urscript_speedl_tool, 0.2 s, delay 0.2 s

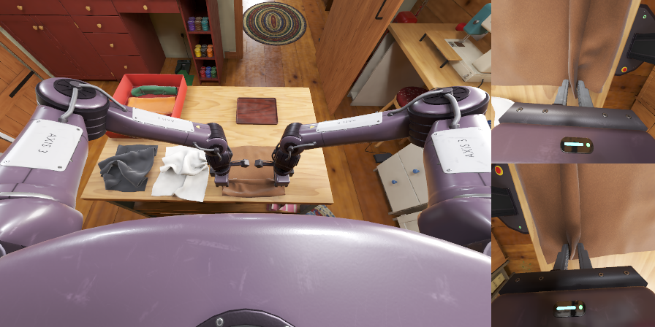R 132 696 281, 0 100 0, -1 0 100, 18. L -87 696 281, 0 100 0, 1 0 -100, 18. Base. Head 0 63. Camera 719, 0 89 46, 100 0 0

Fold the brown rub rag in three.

speedl(in_tool([0.003, 0.029, 0.009, 0.00, 0.00, 0.00]), a=5) # right
rq_move(214) # right
speedl(in_tool([0.000, -0.032, 0.012, 0.00, 0.00, 0.00]), a=5) # left
rq_move(214) # left
set_base([0.000, 0.000, 0.00])
set_head([0.00, 0.00])
